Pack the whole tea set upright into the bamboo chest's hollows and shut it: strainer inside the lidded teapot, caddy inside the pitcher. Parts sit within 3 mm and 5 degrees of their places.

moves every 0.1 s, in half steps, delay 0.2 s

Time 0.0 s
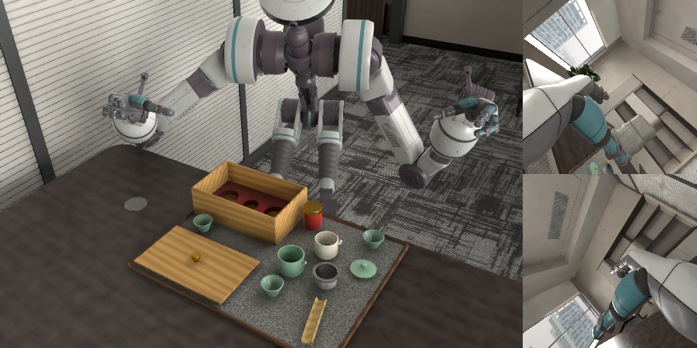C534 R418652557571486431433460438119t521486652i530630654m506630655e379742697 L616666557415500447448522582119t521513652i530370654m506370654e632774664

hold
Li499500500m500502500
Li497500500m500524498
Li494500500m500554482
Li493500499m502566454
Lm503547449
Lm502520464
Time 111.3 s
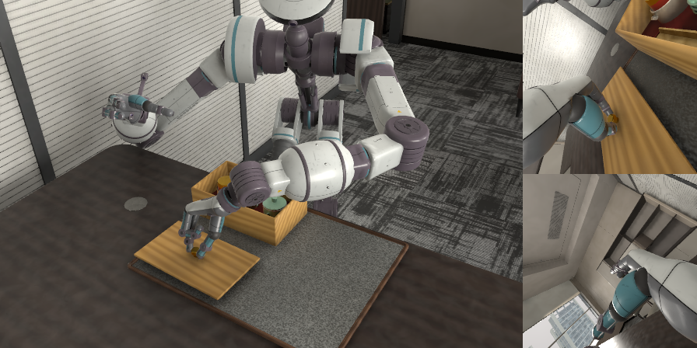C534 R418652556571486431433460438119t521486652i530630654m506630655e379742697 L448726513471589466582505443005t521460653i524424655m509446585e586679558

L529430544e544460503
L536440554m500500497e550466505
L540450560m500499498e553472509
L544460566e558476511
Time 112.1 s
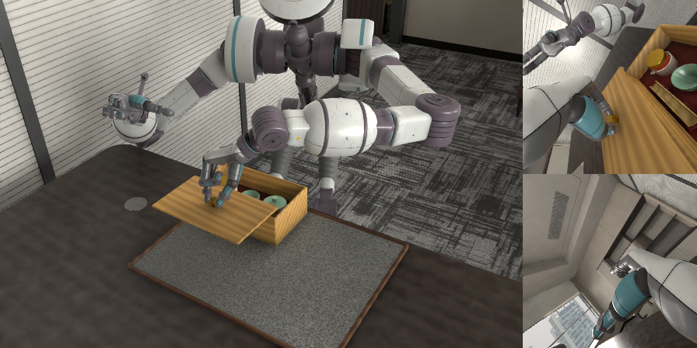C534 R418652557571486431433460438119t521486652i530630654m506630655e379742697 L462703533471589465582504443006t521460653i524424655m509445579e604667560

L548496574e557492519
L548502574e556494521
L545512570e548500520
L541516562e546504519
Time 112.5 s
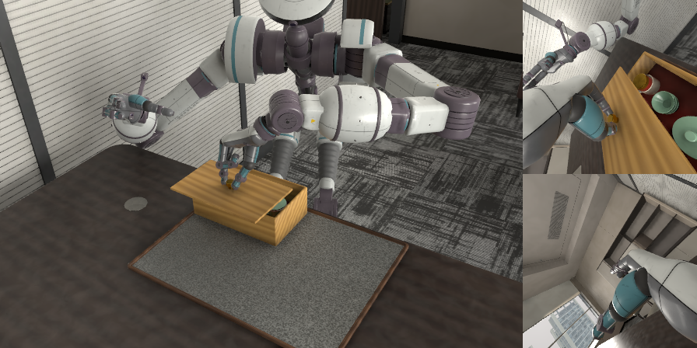C534 R418652557571486431433460438119t521486652i530630654m506630655e379742697 L472701549471589465582505444006t521460653i524424655m509445579e617664564

L530520547e531504515
L518524529
L509518515
hold
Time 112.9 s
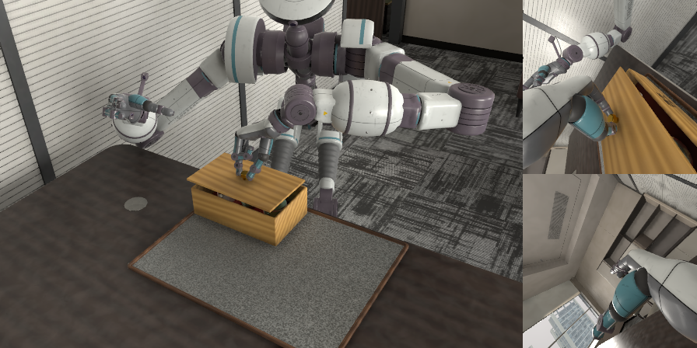C534 R419652557571486431433460438119t521486652i530630654m506630655e379742697 L481705563471589465582505443006t521460653i524424655m509445579e628665568

hold
hold
hold
L502502501500498500500
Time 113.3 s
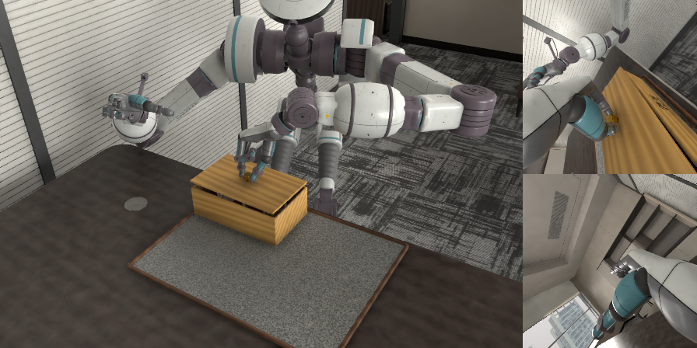C534 R418652557571486431433460438119t521486652i530630654m506630655e379742697 L481707564471589466582505443006t521460653i524424655m509445579e628665569

L503506503
L503508503500496500500
L504506502502496501500
L502506501
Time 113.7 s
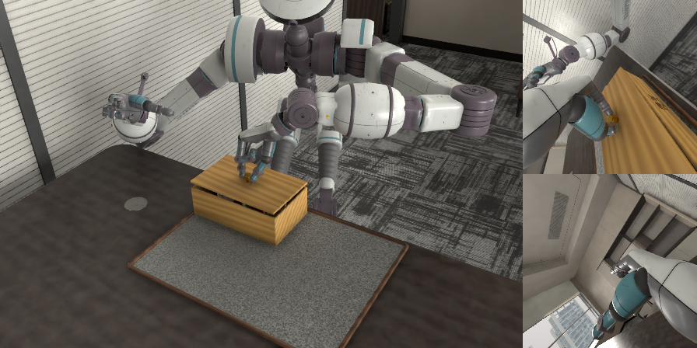C534 R418652557571486431433460438119t521486652i530630654m506630655e379742697 L482708565471589465583505444006t521460653i524424655m509445579e629666569

L500508500500498500500
L498506499
L499502497
L499500497
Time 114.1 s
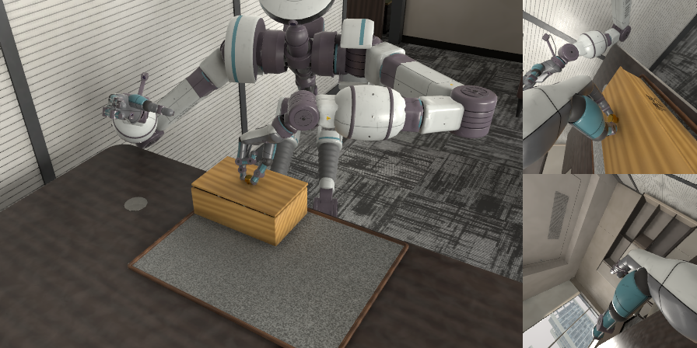C534 R418652557571486431433460438119t521486652i530630654m506630655e379742697 L482710565472590465584505446006t521460653i524424655m509445579e629667569

L497500497
L497500497
hold
L500500500
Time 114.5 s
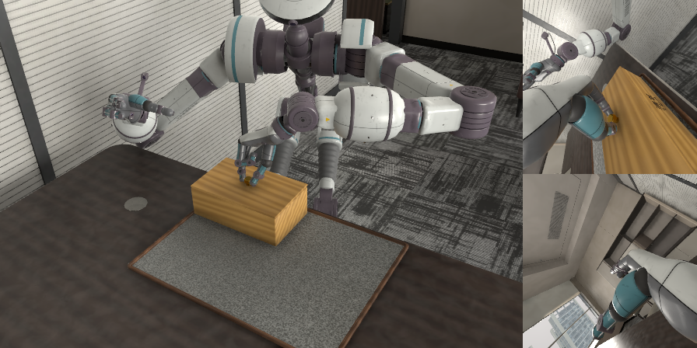C534 R418652557571486431433460438119t521486652i530630654m506630655e379742697 L482710564472590465584505446006t521460653i524424655m509445579e628667569

L502502501
hold
L501500503
hold
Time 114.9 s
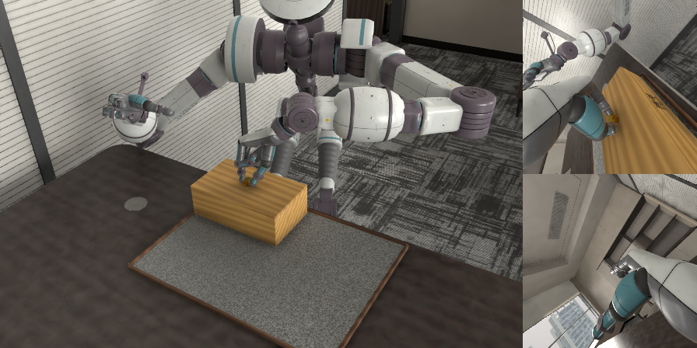C534 R418652557571486431433460438119t521486652i530630654m506630655e379742697 L482711564472589465584505446006t521460653i524424655m509445579e628667569

hold
L500502500t502486496i502514495
Lt501495499i501505499
Lt500501500i500499500
L500500500
Lt500501500
Li500499500
Lt501503500i500497500
Lt501507500i499494500m500500502
Lt501510500i499491500m500501508
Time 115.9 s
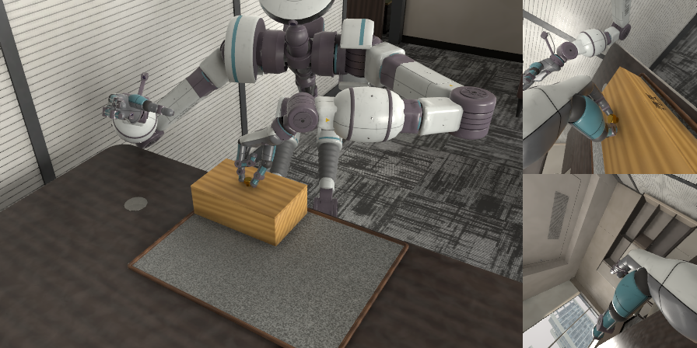C534 R418652557571486431433460438119t521486652i530630654m506630655e379742697 L482711564472590465584505446010t521463653i524420655m509445579e629667569

Lt500510500i498490500m500502509
Lt500510500i499490500m500501509
Lt500510500i499490500m500500503
Lt500511500i499490500m500500503
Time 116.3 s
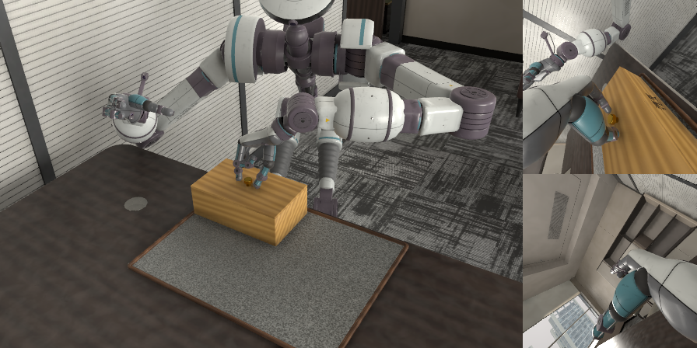C534 R418652557571486431433460438119t521486652i530630654m506630655e379742697 L482711564472590465584505446027t521475653i522409655m509447589e629667569

Lt500511500i500490500m500499503
Lt500511500i500489500
Lt500511499i500489499
Lt500511499i500489499
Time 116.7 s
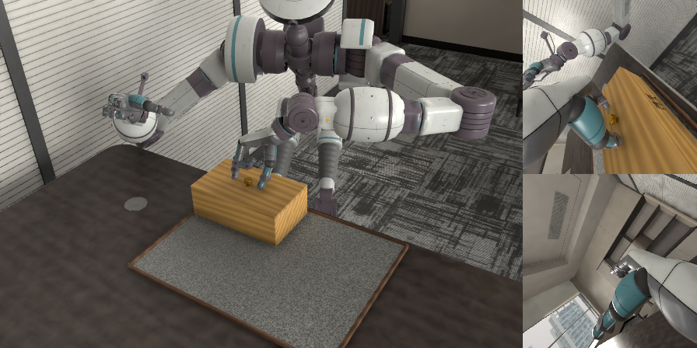C534 R418652557571486431433460438119t521486652i530630654m506630655e379742697 L482711564472589465584505446047t521488654i522396655m509446593e629667569

Lt500512500i500489500
Lt500512500i500489500
Lt500511500i500491499
Lt500510499i500491498
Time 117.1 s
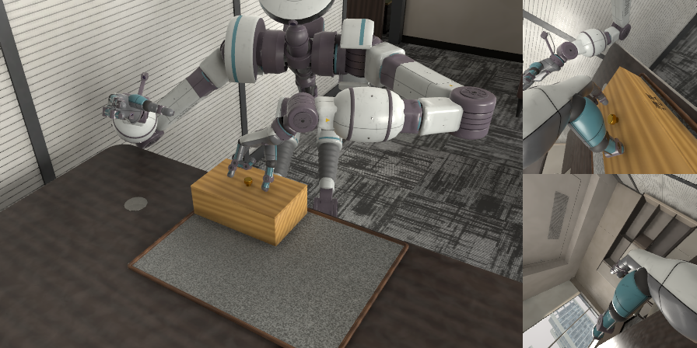C534 R418652557571486431433460438119t521486652i530630654m506630655e379742697 L482711564472589465584505446070t521503653i521380655m509445593e629667569

Lt500507499i500493498
hold
hold
hold
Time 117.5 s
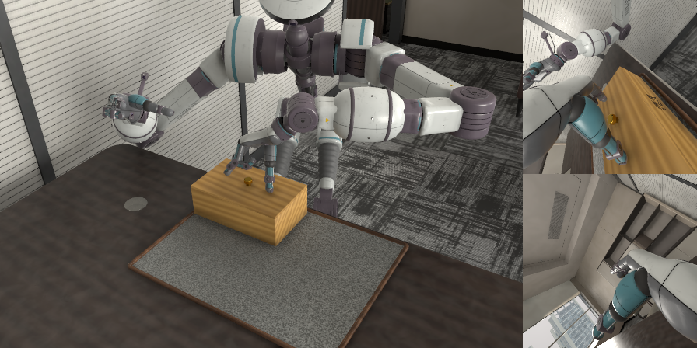C534 R418652557571486431433460438119t521486652i530630654m506630655e379742697 L482711564472589465584505446085t521513652i521371653m509445593e629667569

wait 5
L500496500
L502480501
L501460503e502476501
L504438506e506464502
L509422510e505460504
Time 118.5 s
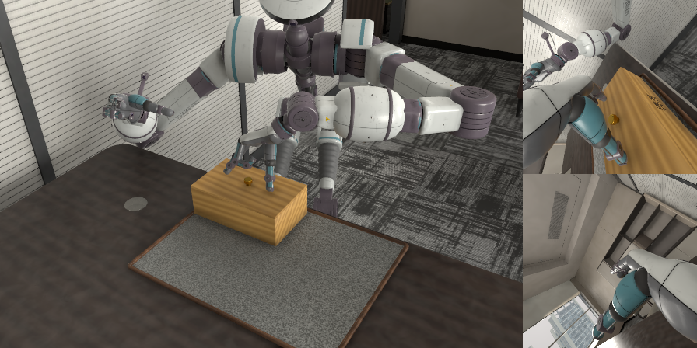C534 R418652557571486431433460438119t521486652i530630654m506630655e379742697 L482708564472589465584505446085t521513652i521371653m509445593e629665569

L514416514e506458507
L516414519e511458509
L519420523e509460510
L519428523e511462511
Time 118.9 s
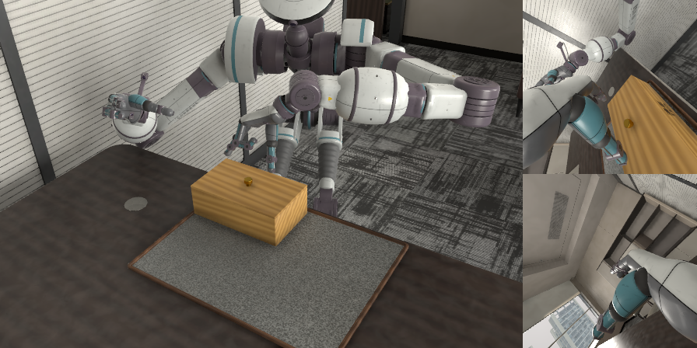C534 R418652557571486431433460438119t521486652i530630654m506630655e379742697 L484691567472589465584505446085t521513652i521371653m509445593e630656570

L516446519
L511464515
L506482507
hold
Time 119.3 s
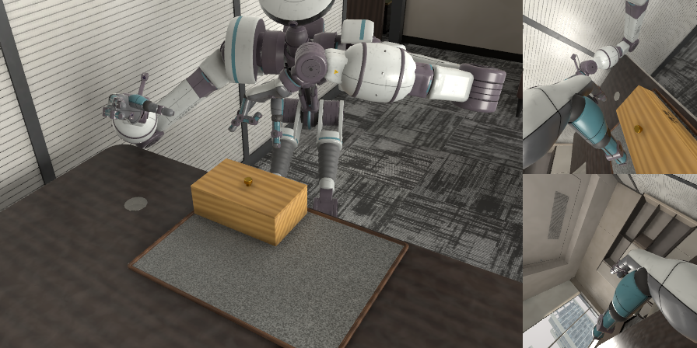C534 R418652557571486431433460438119t521486652i530630654m506630655e379742697 L488677571472589465584505446085t521513652i521371653m509445593e633650572

hold
hold
hold
hold
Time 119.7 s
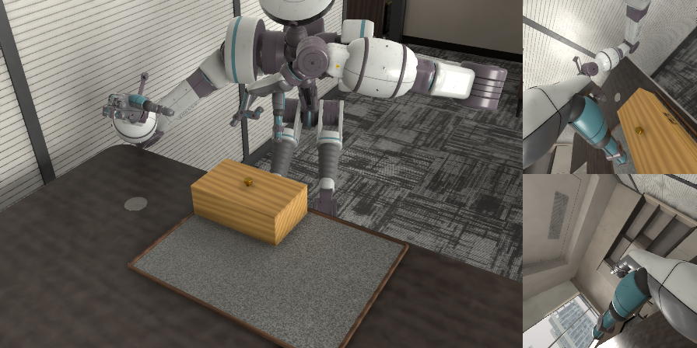C534 R418652557571486431433460438119t521486652i530630654m506630655e379742697 L488676572472589465584505446085t521513652i521371653m509445593e633650572

hold
hold
hold
hold
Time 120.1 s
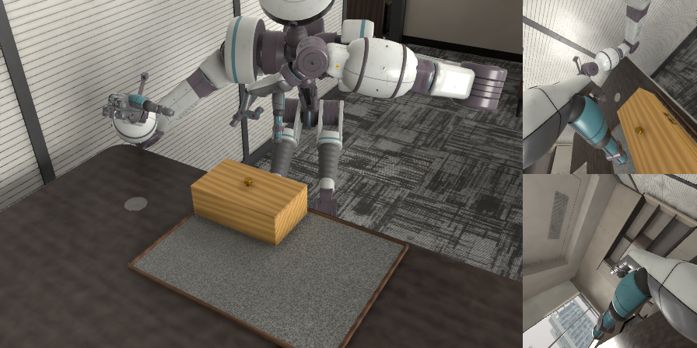C534 R418652557571486431433460438119t521486652i530630654m506630655e379742697 L488676572472589465584505446085t521513652i521371653m509445593e633650572

hold
hold
hold
hold
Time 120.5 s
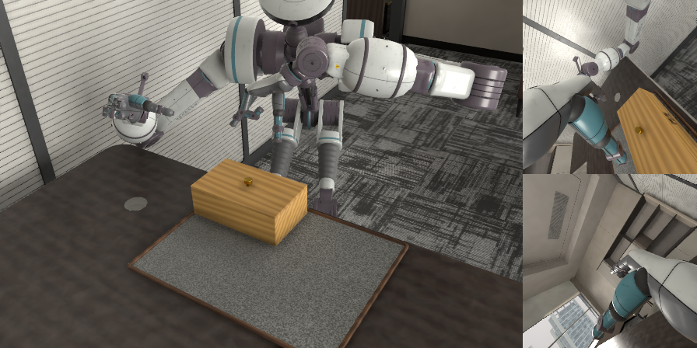C534 R418652557571486431433460438119t521486652i530630654m506630655e379742697 L488676572472589465584505446085t521513652i521371653m509445593e633650572

done
